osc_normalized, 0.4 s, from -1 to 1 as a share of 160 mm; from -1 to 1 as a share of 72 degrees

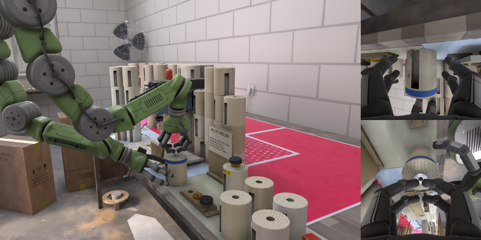R 530 -202 122, 10 24 -97, -92 39 0, 4, tips 18 -10 131, 18 10 130, -18 10 130, -18 -11 131. L 489 -196 44, 72 -48 -49, 56 83 1, 98, tips 19 57 146, 18 -57 147, -18 -57 147, -18 57 147. Base. Camera -152 -965 466, 67 71 -22, 72 -69 -2

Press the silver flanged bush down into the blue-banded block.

[-0.009, 0.019, -0.123, 0.030, -0.010, -0.009, 0.92, 0.000, 0.000, 0.000, 0.000, 0.000, 0.000, 0.000, 0.000, 0.000, 0.000, 0.000, 0.000, 0.000, 0.000, 0.000, 0.000, 0.000, 0.000, -0.57, 0.000, 0.000, 0.000, 0.000, 0.000, 0.000, 0.000, 0.000, 0.000, 0.000, 0.000, 0.000, 0.000, 0.000, 0.000]
